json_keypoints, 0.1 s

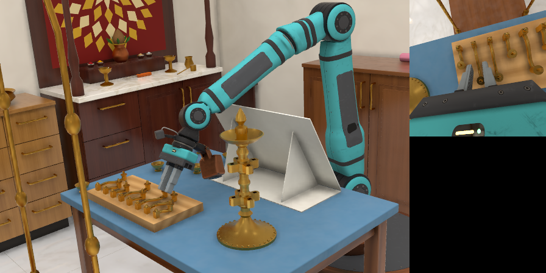R 739 133 80, 52 23 -82, 41 -91 0, 22. Base. Camera 1002 1486 642, -27 -92 -29, -95 30 -7
{"arm": {"points": [676.1, 105.3, 178.0, 730.4, 152.7, 79.8, 747.7, 114.2, 79.8]}, "base": [0.0, 0.0, 0.000]}

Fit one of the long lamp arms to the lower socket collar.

{"arm": {"points": [679.3, 107.7, 173.6, 733.6, 155.2, 75.3, 750.9, 116.7, 75.4]}, "base": [-0.1, 0.0, 0.000]}
